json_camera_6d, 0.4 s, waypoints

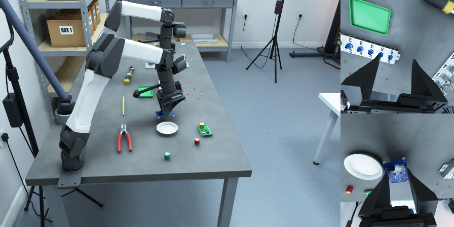R -26 -6 1195, 21 79 57, -29 -51 81, 44. L -76 -251 1454, -8 86 50, -18 -51 84, 75. Camera 667, 1 -85 -53
{"right": {"position": [-0.026, -0.006, 1.195], "rotation": [-0.934, 0.334, -0.125, -0.290, -0.507, 0.812], "gripper": 0.044}, "left": {"position": [-0.076, -0.251, 1.454], "rotation": [-0.980, 0.022, -0.195, -0.179, -0.509, 0.842], "gripper": 0.075}}

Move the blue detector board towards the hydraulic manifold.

{"right": {"position": [-0.039, -0.003, 1.235], "rotation": [-0.911, 0.367, -0.186, -0.361, -0.495, 0.791], "gripper": 0.041}, "left": {"position": [-0.076, -0.251, 1.454], "rotation": [-0.980, 0.022, -0.195, -0.179, -0.509, 0.842], "gripper": 0.075}}
